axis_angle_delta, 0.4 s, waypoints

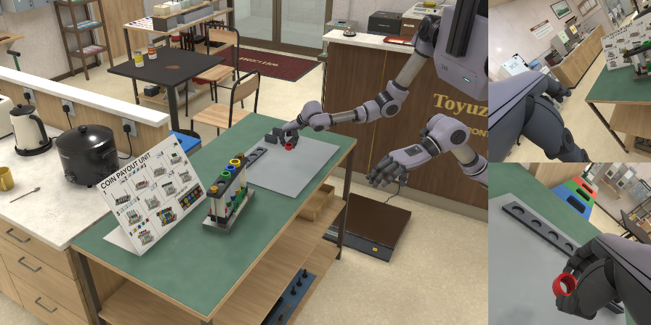R 535 -433 96, 0 -1 -100, 69 -73 0, 31, tips 14 23 124, 23 70 125, 5 68 125, -12 41 58, -27 38 54. L 470 293 367, 34 -3 -94, -94 -3 -33, 96, tips 15 12 123, 26 -105 124, 5 -106 125, -16 -106 122, -40 -102 103. Base. Camera 1103 1242 1116, -17 -83 -53, -97 22 -3

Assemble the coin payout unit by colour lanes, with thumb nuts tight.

right position: 2.4 0.0 9.2; rotation: 0.01 0.01 -1.00 3.2; gripper: 1.6; thumb: 0.1 1.4 -0.3; index: -0.1 -0.8 -0.2; middle: 0.0 -0.5 -0.2; ring: 0.0 0.1 -0.1; little: 0.0 0.2 -0.3
left position: 0.0 0.0 0.0
base: 0.0 0.0 0.0
